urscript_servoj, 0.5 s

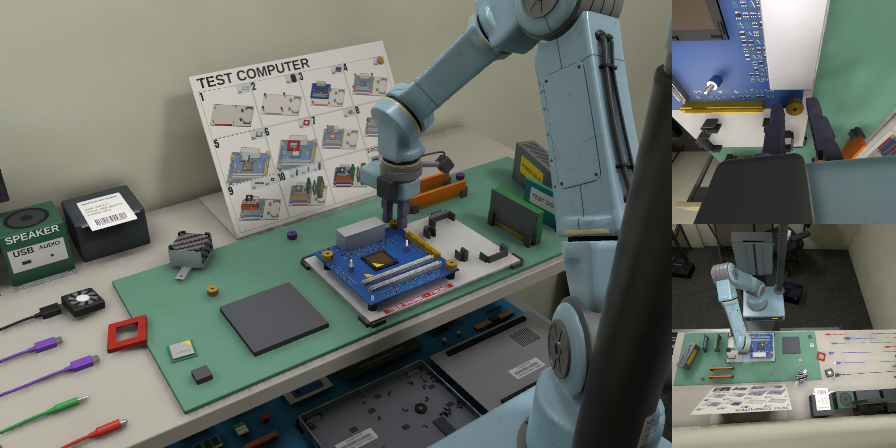R joints 32 32 33 111 -38 51 -98, 521 -61 52, 0 -1 -100, 99 17 0, 23. Torso joints 463. Base. Camera -257 564 625, 73 -46 -50, -55 -84 -2
servoj([0.5539, 0.5529, 0.5714, 1.9410, -0.6645, 0.8966, -1.7134])
rq_move(174)
set_torso([0.463])
set_base([0.000, 0.000, 0.0000])

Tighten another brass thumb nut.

servoj([0.7147, 0.6399, 0.7982, 1.9151, -0.8726, 0.9894, -2.5647])
